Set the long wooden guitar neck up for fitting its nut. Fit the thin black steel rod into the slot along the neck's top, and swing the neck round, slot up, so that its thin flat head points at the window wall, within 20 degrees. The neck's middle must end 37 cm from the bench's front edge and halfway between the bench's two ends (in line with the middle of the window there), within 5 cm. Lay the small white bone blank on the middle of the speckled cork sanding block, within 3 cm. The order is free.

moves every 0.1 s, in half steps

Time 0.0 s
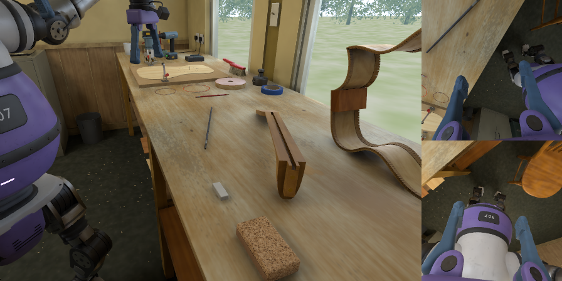C527 R412507379500600500460500408100e382465305 L453536444500600500460500408100e420474516

hold
hold
L500500497496496502500
L496500495491488506500
L496500492484480509500e491510513
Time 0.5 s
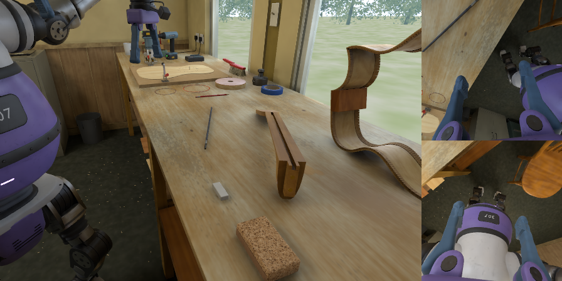C527 R412507379500600500460500408100e382465305 L453536443499600498463498407100e420475517

L496498485478474511500e486510517
L497496481471466517500e485518521
L498492474465460522500e484526526
L502486470460452526500e482534529
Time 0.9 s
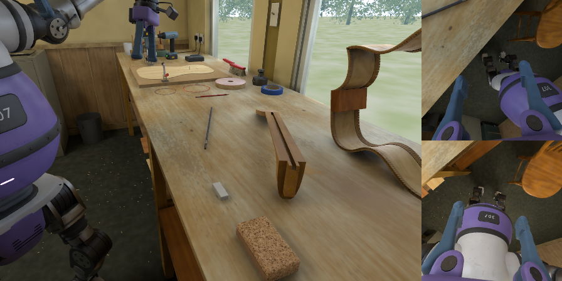C527 R412507379500600500460500408100e382465305 L452535439489596474491473404100e417479522

L507478466455446532500e482540529
L516468463450442540500e482544529
L528458461445438547500e485550529
L538448463441436554500e486558527
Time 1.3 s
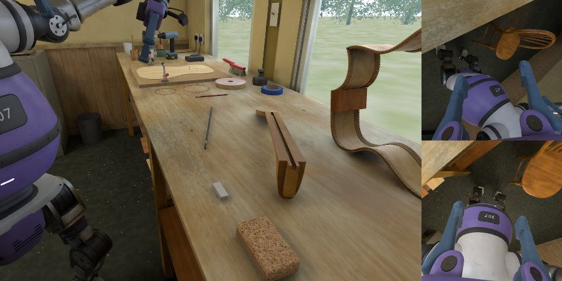C527 R412507379500600500460500408100e382465305 L455528430484574434543445428100e413488528

L552442468438436561500e490566525
L566438475436436570500e497572518
L582440484435438579500e505576511
L595448493434444588500e511578505
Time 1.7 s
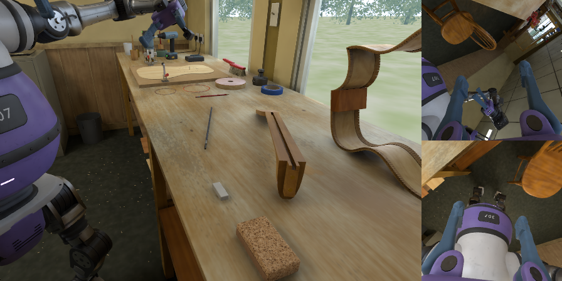C527 R412507379500600500460500408100e382465305 L470515425499527404592463488100e412504532

L605460500432450597500
L613480503433456602500e524576490
L616504501435462606500e531568480
L615526493438468610500e541560470
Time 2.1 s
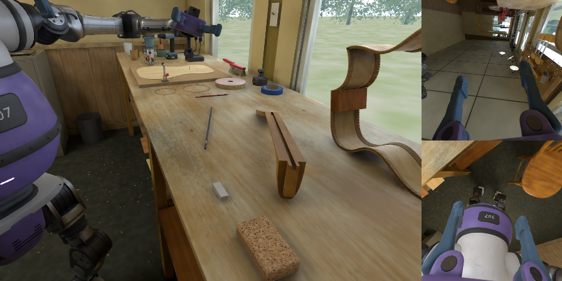C527 R412507379500600500460500408100e382465305 L494510426529487405588544520100e417520530

L608554478441476612500e546558462
L595574462447482614500e548552456
L578590445454488612500e553540449
L559600426460490609500e555532443
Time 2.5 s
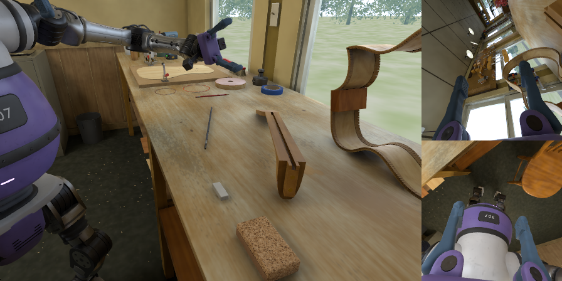C527 R412507379500600500460500408100e382465305 L515526417555487417518598497100e429531520

L538602412468494605500
L518602405476496600500
L500598405485496595500
L487590408491494589500
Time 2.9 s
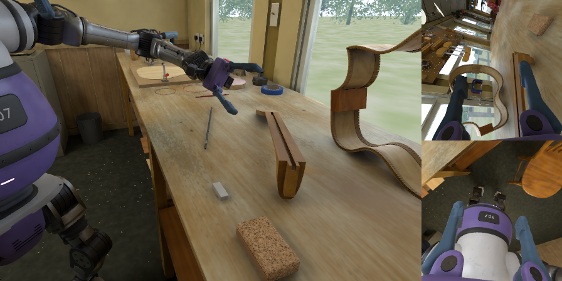C527 R412507379500600500460500408100e382465305 L521546399558512419452585478100e441532505

L475582414497494581500e544490433
L467572425503494573500e541474438
L465560439507492563500e537468440
L464552450510492556500e531466446
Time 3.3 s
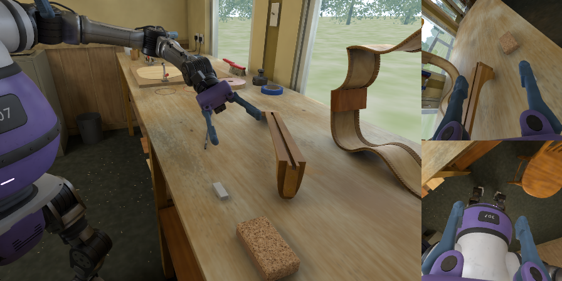C527 R412507379500600500460500408100e382465305 L514565380543545422412538473100e450528492

L466544461512492550500e527466448
L471534472513490541500e520466458
L473526479513490534500e515466464
L478520487512492528500e511476471
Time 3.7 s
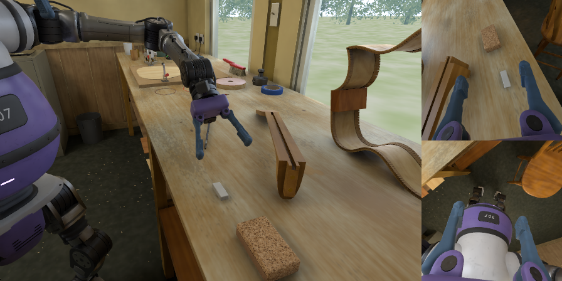C527 R412507379500600500460500408100e382465305 L507573373531564430406510468100e455521482

L483516493510494521500e508482474
L489510495507494515500e507482480
L492506497506496509500e505488486
hold
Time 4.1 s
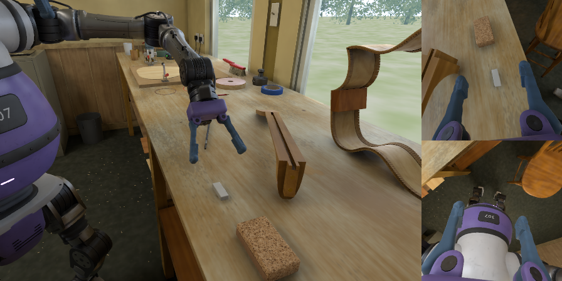C527 R412507379500600500460500408100e382465305 L504576371525572435407500464100e457518478

L500500500
hold
hold
L500502500500500500460
L498518506500500500460
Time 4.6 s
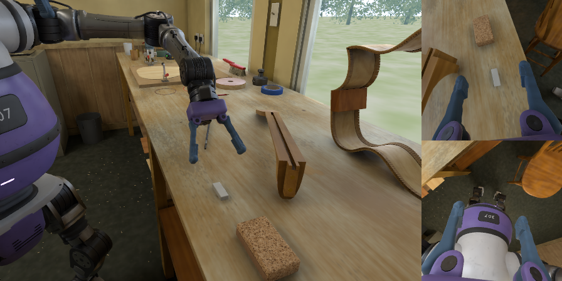C527 R412507379500600500460500408100e382465305 L504576371525572435407500464100e457518477

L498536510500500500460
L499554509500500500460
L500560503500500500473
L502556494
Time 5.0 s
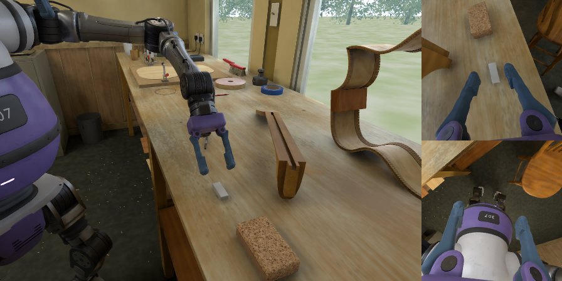C527 R412507379500600500460500408100e382465305 L504585373525572435407500464050e456523477

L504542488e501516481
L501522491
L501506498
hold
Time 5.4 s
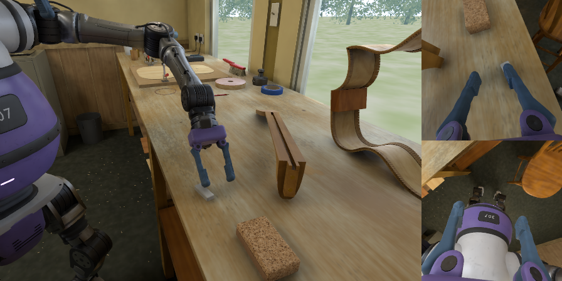C527 R412507379500600500460500408100e382465305 L504593371525572435407500464046e456525474

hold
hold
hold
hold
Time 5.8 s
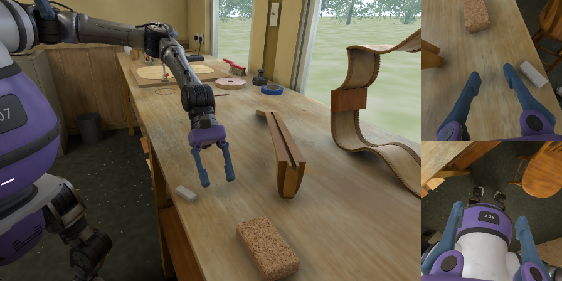C527 R412507379500600500460500408100e382465305 L504593371525572435407500464046e456525474

L487480498500488500500
L472464495500476500500
L453472494500470500500e497498515
L440488492502466501500e494530513
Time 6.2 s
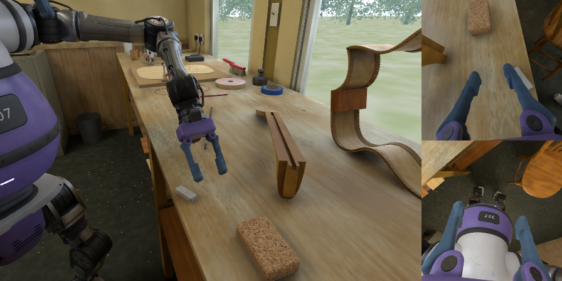C527 R412507379500600500460500408100e382465305 L500588371532572439411500454046e456522476

L437500492500464500500e494538501
L438506491498466499500
L451518493498470499500
L469530495500476500500
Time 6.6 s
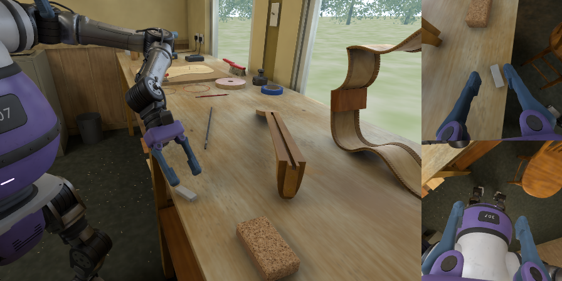C527 R412507379500600500460500408100e382465305 L486588369547572449426500432046e455531474

L485524497500486500500
hold
hold
L500500500
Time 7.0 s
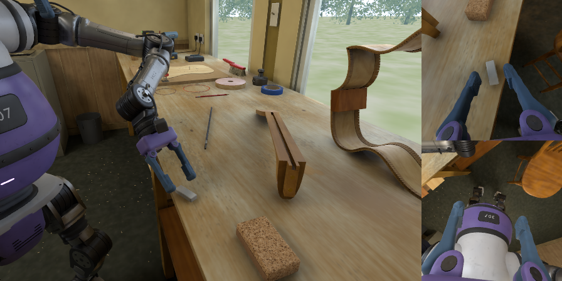C527 R412507379500600500460500408100e382465305 L483592369552572453433500426046e455534472

L500502500
L504510498
L508518496
L508518496
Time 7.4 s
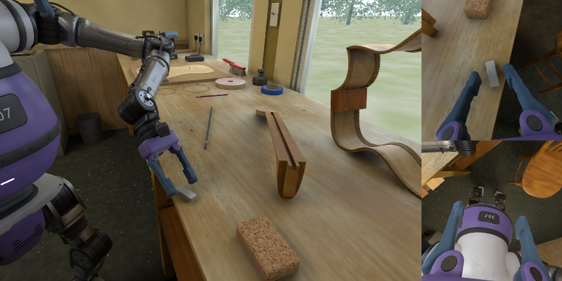C527 R412507379500600500460500408100e382465305 L484595368552572453433500426046e455535472

L506516495
hold
hold
L500500500500500500468
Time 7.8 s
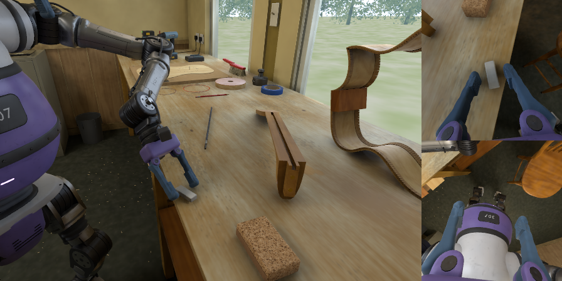C527 R412507379500600500460500408100e382465305 L485596367552572453433500426046e455536471

hold
hold
hold
hold
hold
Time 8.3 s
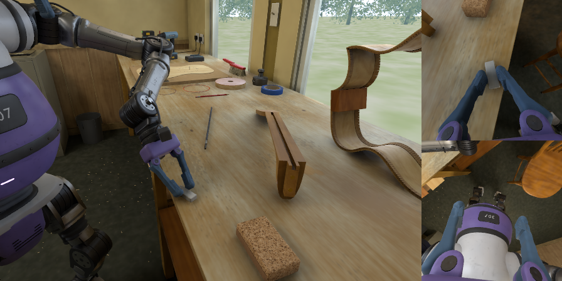C527 R412507379500600500460500408100e382465305 L485596367552572453433500426019e455536471

L506476495500500500493
L515456486500498500500e510470490
L533456467
L552468446500496500500
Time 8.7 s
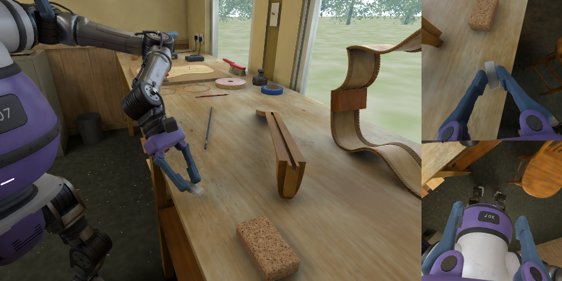C527 R411507379500600500460500408100e382465305 L489589364552572454433500426019e456532467

L566478434500496500504
L572486428500496500500e501490418
L573486427e497488410
L573486427498496499500e489492407
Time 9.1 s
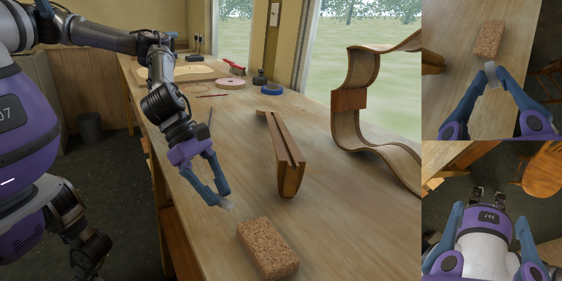C527 R412507379500600500460500408100e382465305 L504585348553572455435500424019e457529449

L571486430498496499500
L566490434500496500500
L555504446
L540516460500498497500
